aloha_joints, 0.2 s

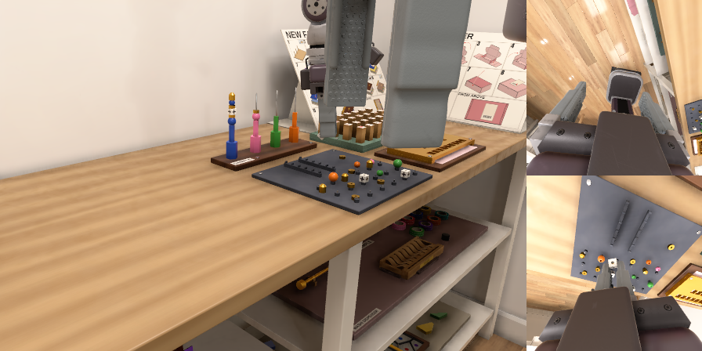R joints 36 52 15 108 1 11 -15, 319 -376 95, -9 7 -99, -38 -93 -3, 13. L joints 1 25 28 89 0 38 -1, 470 198 254, 0 0 -100, 0 -100 0, 94. Torso joints 842. Base. Camera 576 457 303, -15 -93 -33, -99 15 3
[0.024, 0.434, 0.486, 1.557, 0.001, 0.666, -0.024, 1.00, 0.627, 0.913, 0.257, 1.885, 0.015, 0.198, -0.256, 0.13, 0.842, 0.000, 0.000, 0.000]

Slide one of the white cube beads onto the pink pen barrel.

[0.024, 0.434, 0.486, 1.557, 0.000, 0.665, -0.024, 1.00, 0.645, 0.867, 0.283, 1.925, 0.024, 0.042, -0.189, 0.09, 0.842, 0.000, 0.000, 0.000]
